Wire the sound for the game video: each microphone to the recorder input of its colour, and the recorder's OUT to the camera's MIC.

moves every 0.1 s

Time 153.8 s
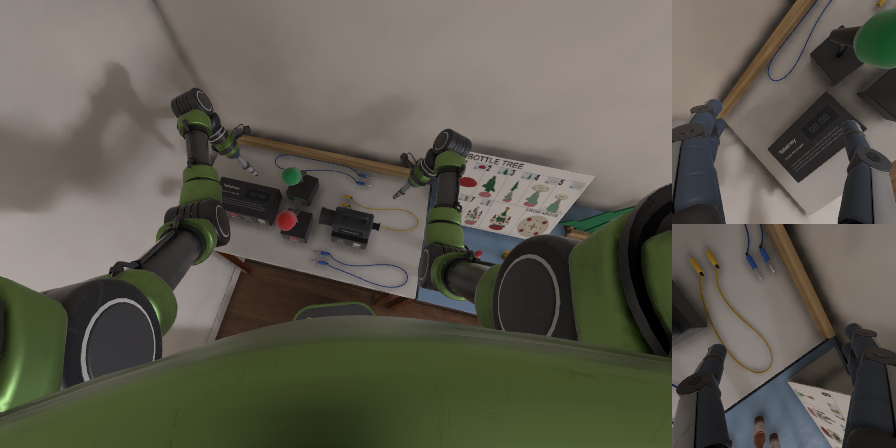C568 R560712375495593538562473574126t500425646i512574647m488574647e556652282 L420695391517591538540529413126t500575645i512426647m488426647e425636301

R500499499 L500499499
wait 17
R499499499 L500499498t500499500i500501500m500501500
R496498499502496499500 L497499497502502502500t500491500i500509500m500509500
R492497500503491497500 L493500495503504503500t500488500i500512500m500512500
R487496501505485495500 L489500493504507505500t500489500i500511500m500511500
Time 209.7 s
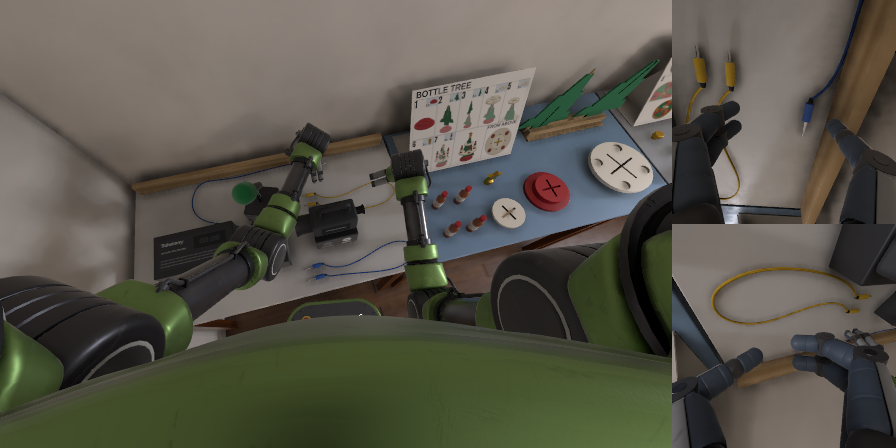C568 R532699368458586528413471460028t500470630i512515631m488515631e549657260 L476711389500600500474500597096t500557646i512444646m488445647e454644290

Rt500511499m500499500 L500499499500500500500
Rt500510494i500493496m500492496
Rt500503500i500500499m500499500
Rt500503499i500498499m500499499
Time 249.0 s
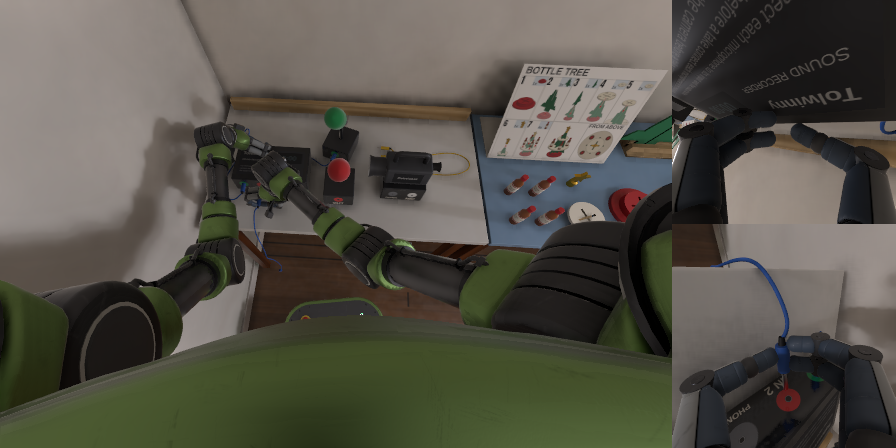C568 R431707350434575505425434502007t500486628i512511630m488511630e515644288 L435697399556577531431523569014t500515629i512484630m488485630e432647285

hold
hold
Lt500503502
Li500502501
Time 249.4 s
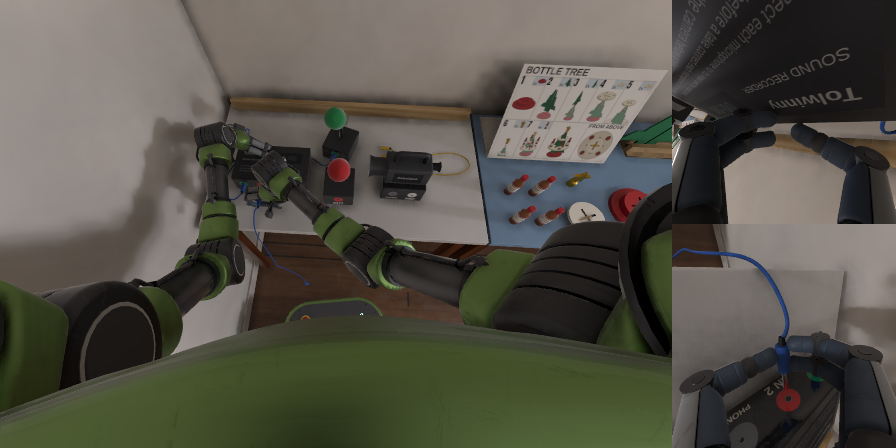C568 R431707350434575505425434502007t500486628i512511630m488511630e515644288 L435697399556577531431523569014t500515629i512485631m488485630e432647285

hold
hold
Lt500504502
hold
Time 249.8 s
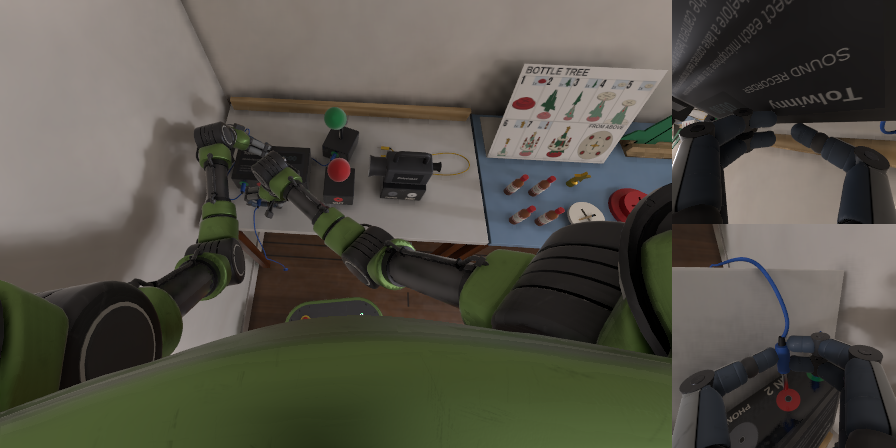C568 R431707350434575505425434502007t500486628i512511630m488511630e515644288 L435697399556577531431523569014t500516629i512485631m488485630e432647285

hold
hold
hold
hold
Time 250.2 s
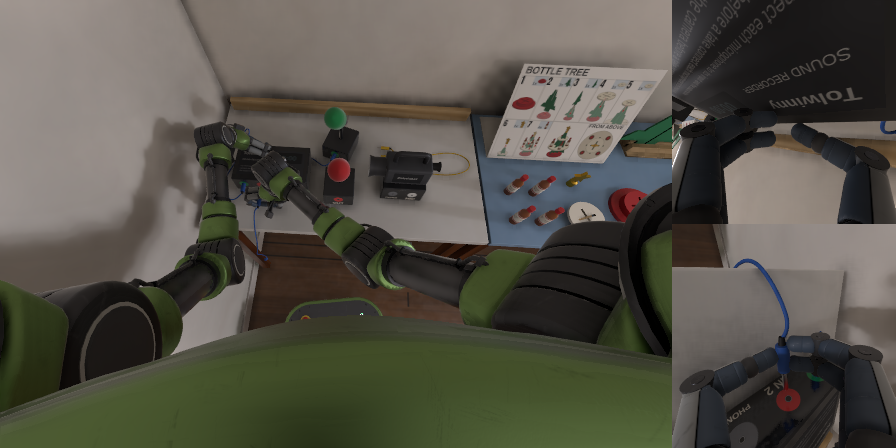C568 R431707350434575505425434502007t500486628i512511630m488511630e515644288 L435697399556577531431523569014t500516629i512485631m488485630e432647285

hold
hold
Li500502500
hold
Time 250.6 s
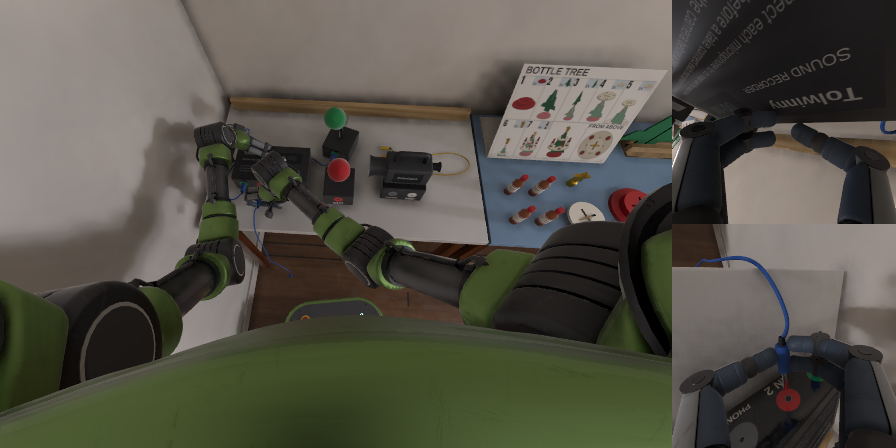C568 R431707350434575505425434502007t500486628i512511630m488511630e515644288 L435697399556577531431523569014t500516629i512485631m488485630e432647285

Lt500504502
hold
hold
hold
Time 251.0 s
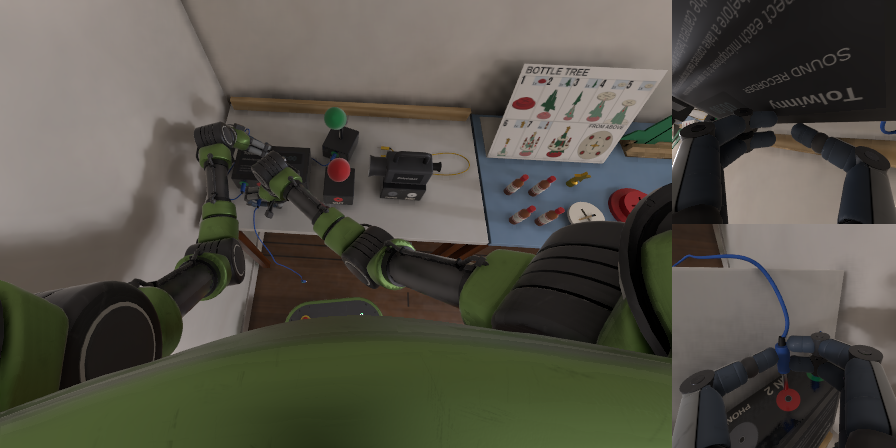C568 R431707350434575505425434502007t500486628i512511630m488511630e515644288 L435697399556577531431523569014t500516629i512485631m488485630e432647285

Li500501500
hold
hold
hold
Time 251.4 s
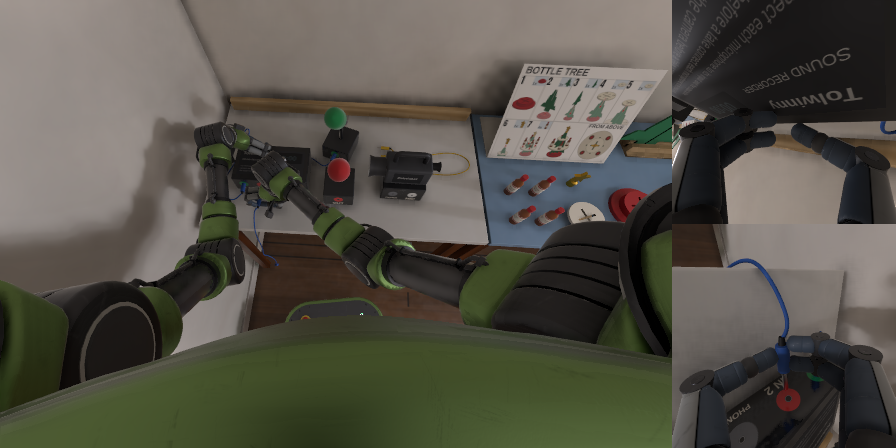C568 R431707350434575505425434502007t500486628i512511630m488511630e515644288 L435697399556577531431523569014t500516629i512485631m488485630e432647285

Lt500505502
hold
hold
R500499501 L501505499t500505503
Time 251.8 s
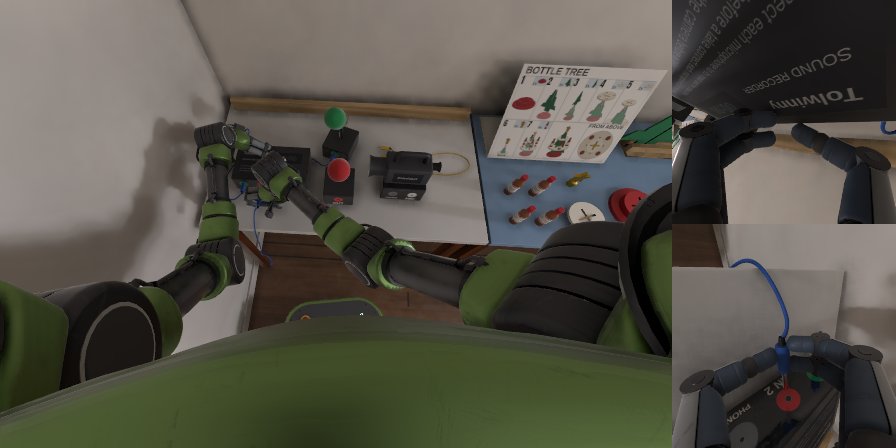C568 R431707350434575505425434502007t500486628i512511630m488511630e515644288 L435697399556577531431523569014t500516629i512485630m488485630e432647285

R500499503 L502506499
R500499505499500500500 L502507500
R500499507 L502509500
R500499509 L503510500
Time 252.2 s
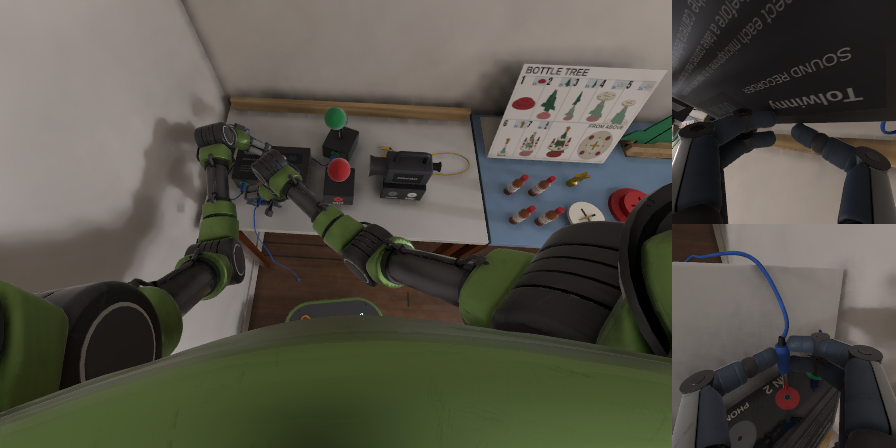C568 R431707352434575504425434503007t500486628i512511630m488511630e515643290 L435697400556577531431522569014t500516629i512485630m488485630e432647286

R500498511 L503511500
R501499511
R501500510 Lt500506504
R501500508 Li500503502
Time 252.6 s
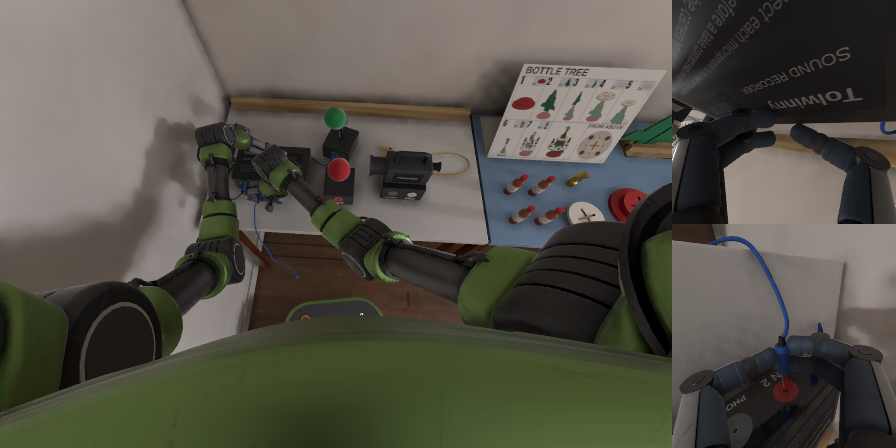C568 R431707355434575504425434503007t500486628i512511630m488511630e513641293 L435697400556577531431522569014t500515628i512484629m488485630e432647286

Lt500503502i500501501
R501500504 Lt500499500i500502500m500502499
Lt500496498i500504499m500504498
Lt500494497i500506499m500506497
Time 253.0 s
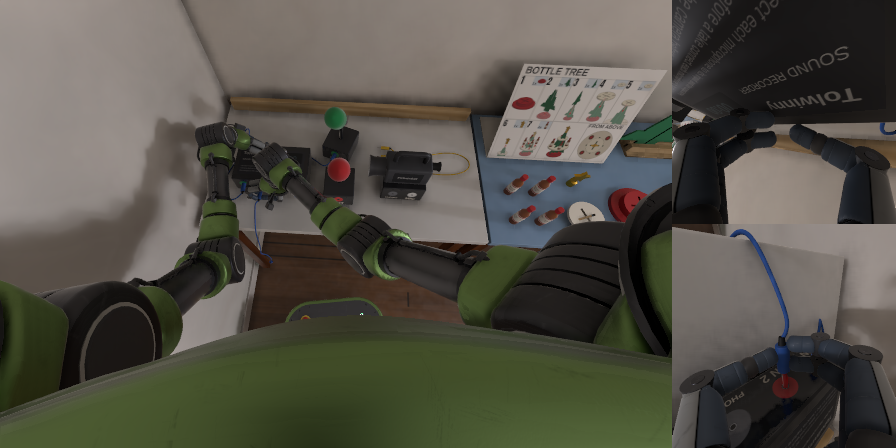C568 R431707357434575504425434503007t500486628i512511630m488511630e513640293 L435697400556577531431522569012t500513627i512482628m488487629e432647286

L504509498t500493497i500508499m500506498
hold
Lt500507505i500502504m500495503
hold
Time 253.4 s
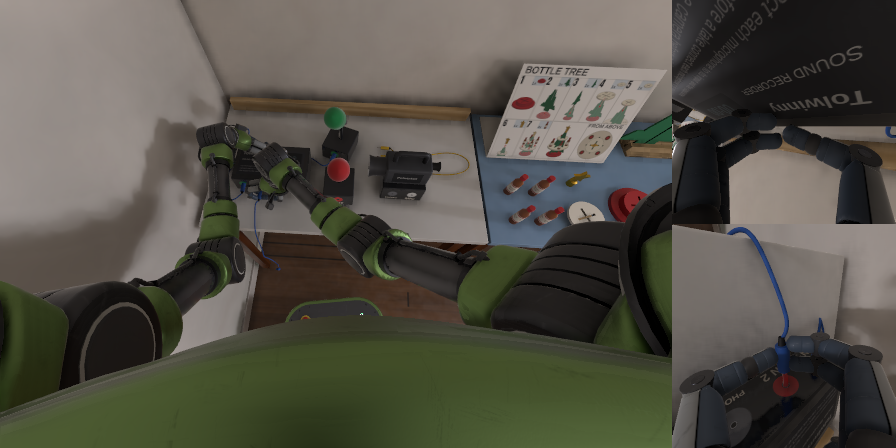C568 R431707357434575504425434503007t500486628i512511630m488511630e513640293 L436698400556577531431523569004t500509625i512485625m488491628e432647286

R500500500 Lt500507504i500502505
Lt500508504i500501506
Lt500509504i500501507
Lt500509505i500500508
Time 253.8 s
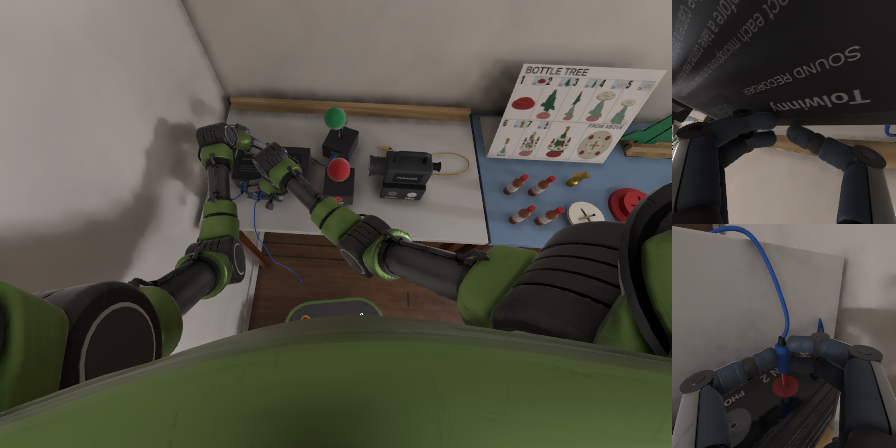C568 R431707357434575504425434503007t500486628i512511630m488511630e513640293 L436697400556577531431523569009t500512627i512485627m488486631e432647286

Lt500509505i500499508
Lt500509505i500499508
hold
Lt500509504
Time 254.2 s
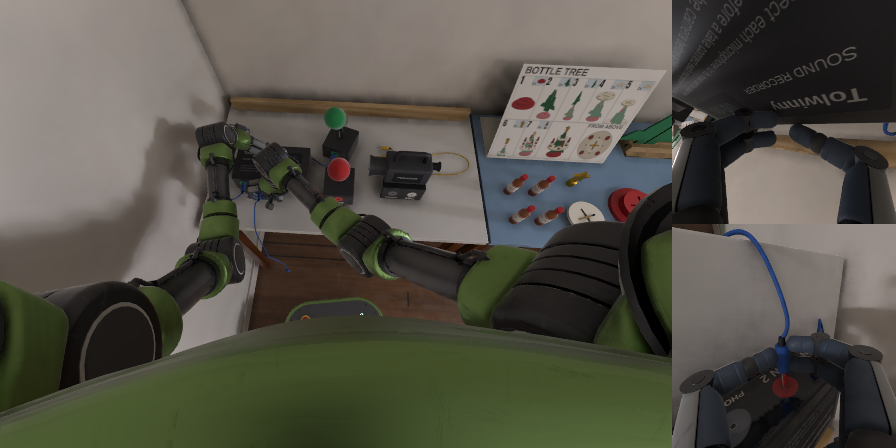C568 R431707357434575504425434503007t500486628i512511630m488511630e513640294 L435697400556577531431523569011t500514628i512486629m488486631e432647287

Lt500509504i500498507
Lt500510504
R501500502t500515490i500486491m500487492 Li500497507
R501500505t500519487i500484489m500484490 L502512500
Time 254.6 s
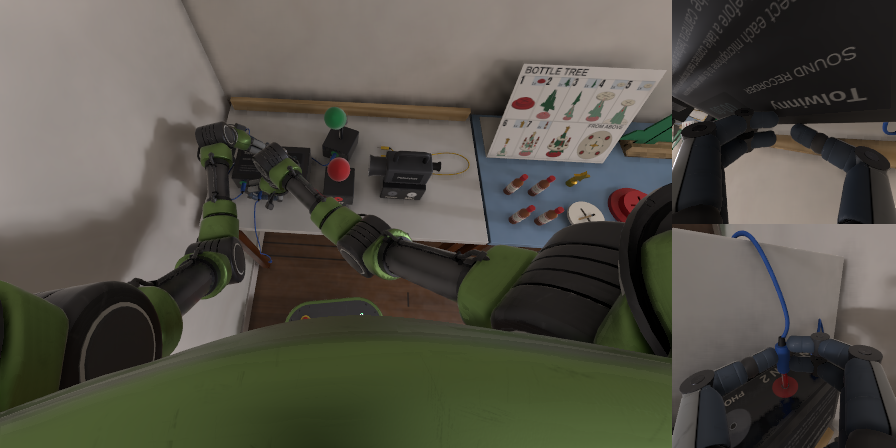C568 R431707357434575504425434503007t500486628i512511630m488511630e513640294 L435697400556577531431523569013t500515629i512486630m488486631e432647287

R502500508 L502513499t500509505i500496508
R501500511i500484490 L501514498
R501500512m500484490 L501515498t500510505i500495508
R501500513
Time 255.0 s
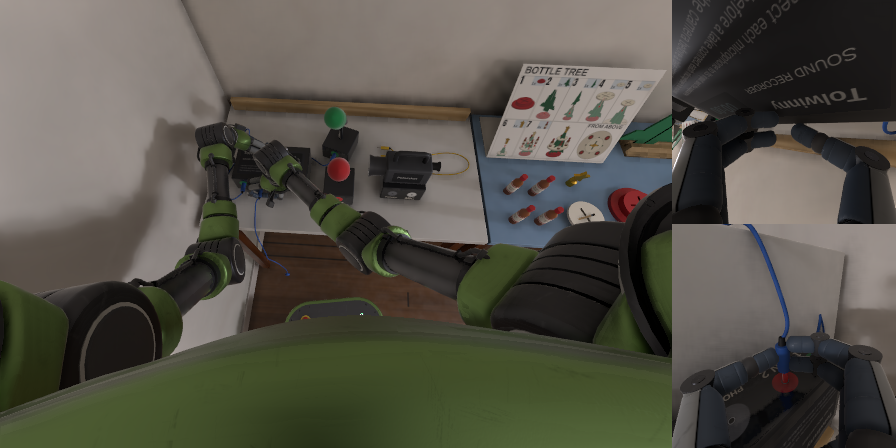C568 R431707359434575504425434503006t500487628i512511629m488511630e512639296 L435697400556577531431522569013t500516629i512487630m488486631e432647286

R501500513 Li500494507
R501500513 L501515498i500493507
R501499512
R502499512
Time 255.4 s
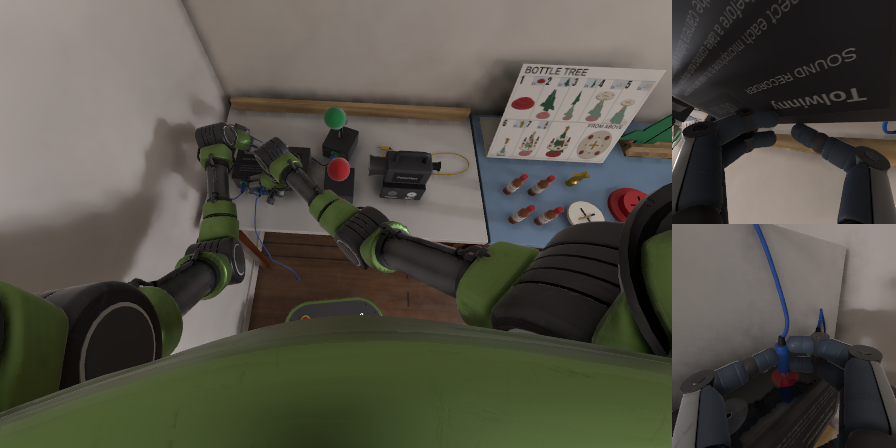C568 R431707362435576504425434503006t500487628i512511629m488511630e511638298 L435697400556577531431522569013t500516629i512487630m488486631e432647287

R502499512 Li500492507
R502499512 L501515497
R502499512 Li500491507
hold
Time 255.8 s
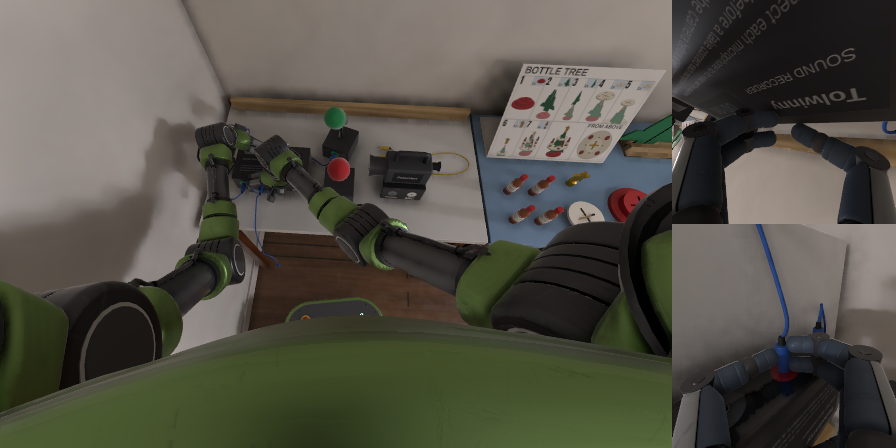C568 R431707363435575504425434502006t500487628i512511629m488511630e511636299 L435697400556576532431522569013t500516629i512486630m488486631e432647286

hold
Li500491507
Li500490507
hold
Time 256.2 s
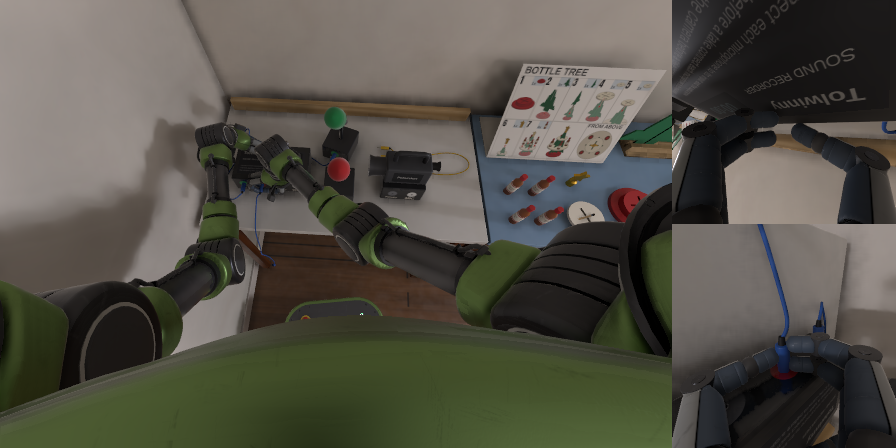C568 R431707364435576504424434502006t500487628i512511629m488511630e510636300 L435697400556576532431522569013t500516629i512486630m488486631e432647286

hold
Li500489507
hold
Lt500510504
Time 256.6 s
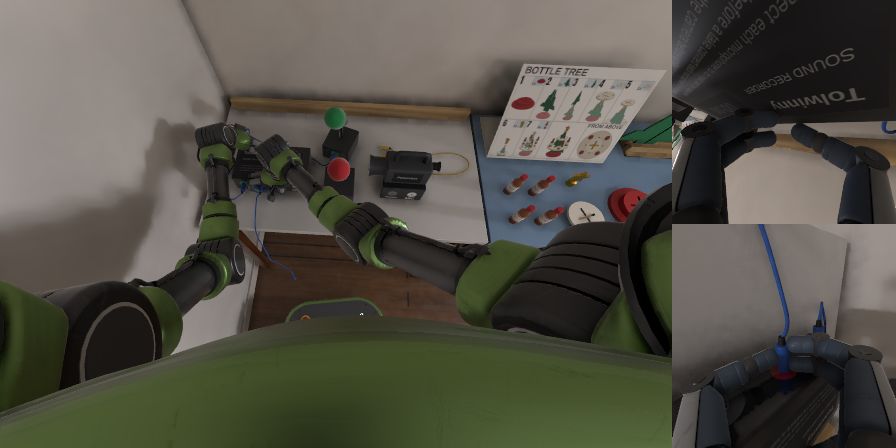C568 R431707364435576504424434502006t500487628i512511629m488511630e510636299 L435697400556576532431522569013t500516629i512486630m488486631e432647286

hold
Li500489507
R501499505 L502513497t500511505i500488508
R501499503 L502511498
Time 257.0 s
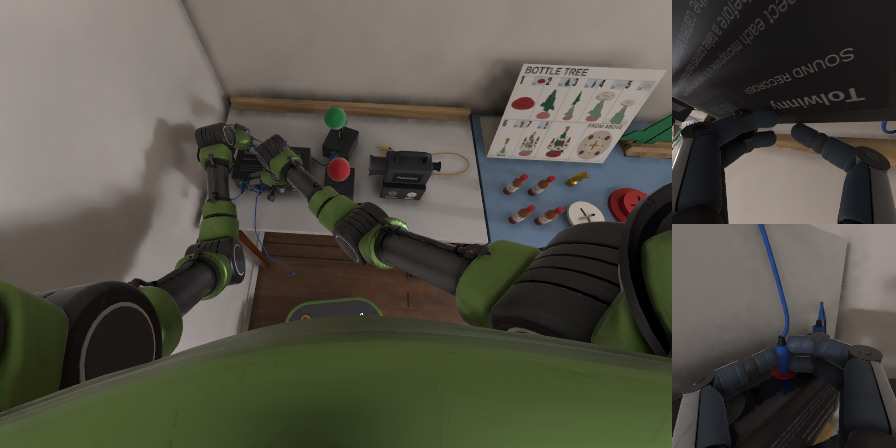C568 R431707364435576504424434502006t500487628i512511629m488511630e511636299 L435697400556576532431522569013t500516629i512486630m488486631e432647286

R501499501 L502509498
R501499499 L501507499
R501499498
L502507499i500488507
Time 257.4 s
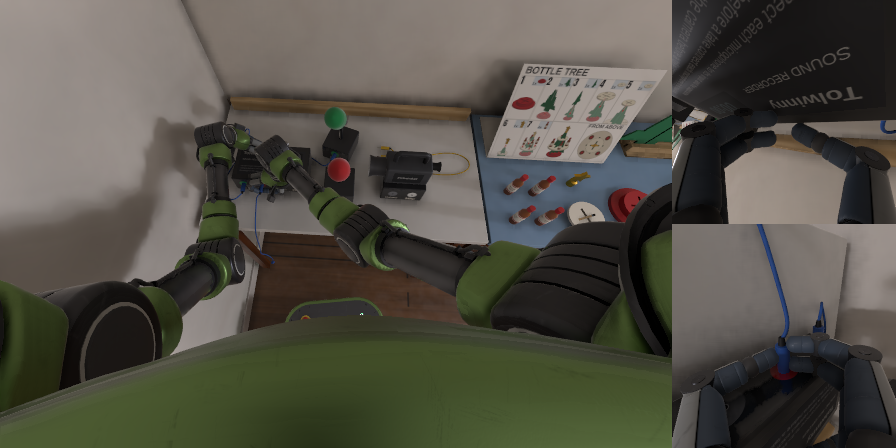C568 R431707363435575504425434502006t500487628i512511629m488511630e511637298 L435697400556577531431522569014t500516630i512485631m488486631e432647286

hold
hold
Lt500510504i500489506
hold
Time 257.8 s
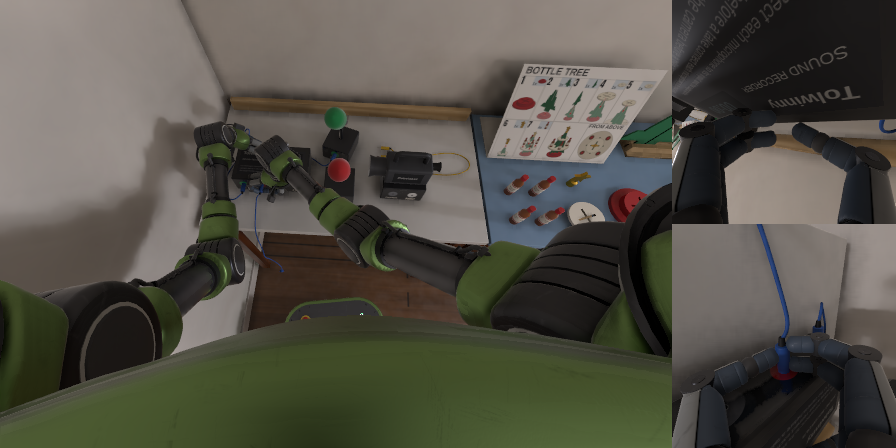C568 R431707362434575504425434503006t500487628i512511629m488511630e511637297 L435696399556577531431522569015t500517630i512484632m488486631e432647285

Li500490505
hold
hold
Lt500509504i500491505
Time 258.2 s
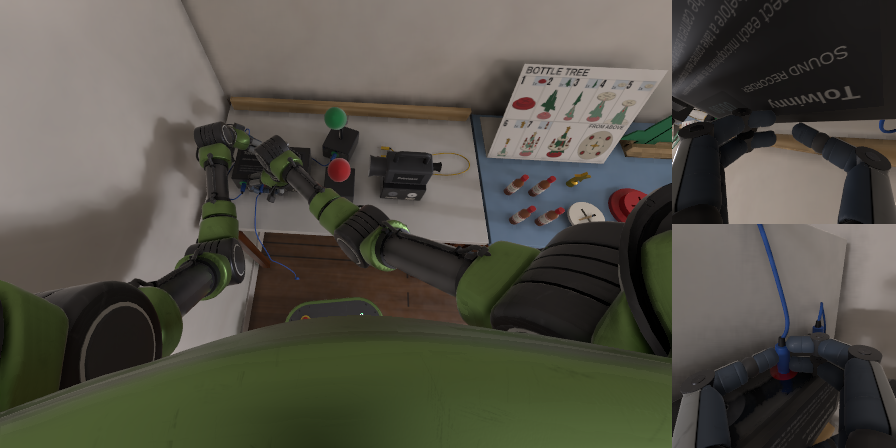C568 R431707362434575504425434503006t500487628i512511629m488511630e511637297 L435696399556577531431522569015t500517630i512484632m488486631e432647285

hold
Li500492505
Li500492504
hold
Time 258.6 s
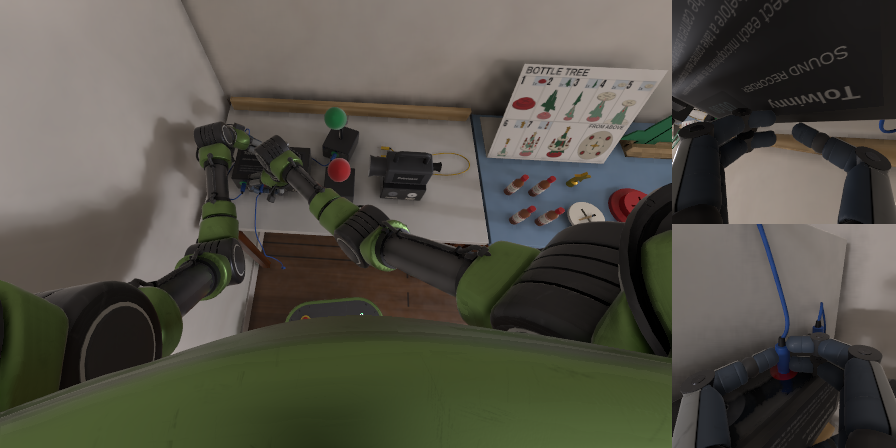C568 R431707362434575504425434503006t500487628i512511629m488511630e511637297 L435696399556577531431522569015t500517630i512484632m488486631e432647285

Li500493504
Lt500508504
hold
hold
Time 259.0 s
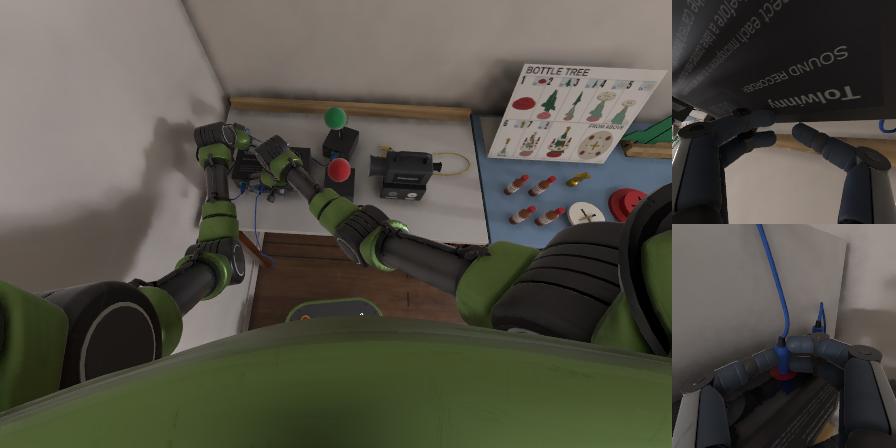C568 R431707362434575504425434503006t500487628i512511629m488511630e511637297 L435697399556577531431522569015t500517630i512483632m488486631e432647285

Li500494503
hold
Li500495503
hold
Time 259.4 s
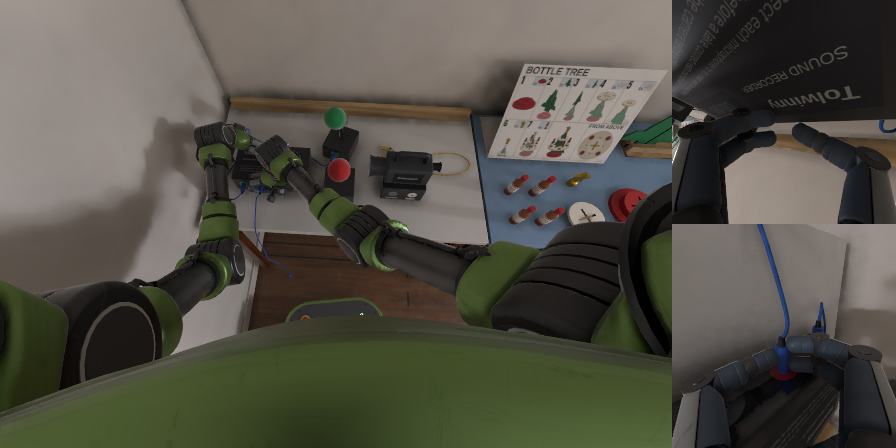C568 R431707362434575504425434503006t500487628i512511629m488511630e511637297 L435697399556577531431522569015t500517630i512483631m488486631e432647285

Rt500518488m500483489
Li500496503
Lt500507504
hold
